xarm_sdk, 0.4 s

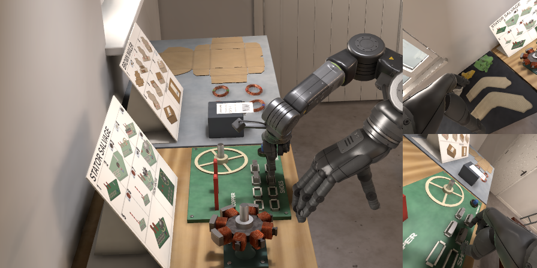R 563 -365 63, 0 1 -100, 0 -100 -1, 26, tips 15 19 124, 15 75 125, 7 44 68, -10 40 60, -22 39 54. L 527 282 361, 0 0 -100, -100 0 0, 96, tips 15 12 123, 21 -106 124, 4 -106 125, -13 -107 122, -28 -104 102. Base. Camera 723 1145 939, 1 -89 -45, -100 1 -5
right.set_servo_cartesian([563.1, -364.8, 62.6, -179.6, 0.1, -0.2])
right.set_gripper_position(227)
right.move_thumb(14.5, 18.7, 124.2)
right.move_index(14.6, 75.0, 125.3)
right.move_middle(6.7, 43.5, 68.5)
right.move_ring(-9.8, 40.0, 60.3)
right.move_little(-21.7, 39.1, 54.5)
left.set_servo_cartesian([527.0, 282.0, 360.6, 179.7, 0.1, -90.0])
left.set_gripper_position(850)
left.move_thumb(15.1, 12.0, 123.1)
left.move_index(21.1, -105.7, 124.2)
left.move_middle(4.0, -106.2, 125.3)
left.move_ring(-12.5, -106.9, 121.5)
left.move_little(-28.1, -104.4, 102.2)
base.move(0.0, 0.0, 0.0)

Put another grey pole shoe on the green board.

right.set_servo_cartesian([587.4, -286.5, 88.0, -179.6, 0.0, 25.1])
right.move_thumb(14.7, 18.8, 124.2)
right.move_index(14.6, 75.2, 125.3)
right.move_middle(5.8, 43.5, 74.0)
right.move_ring(-9.8, 40.2, 63.3)
right.move_little(-21.9, 40.2, 58.1)
left.set_servo_cartesian([527.5, 282.5, 360.0, 179.7, 0.0, -90.0])
base.move(-0.1, 0.0, 0.0)
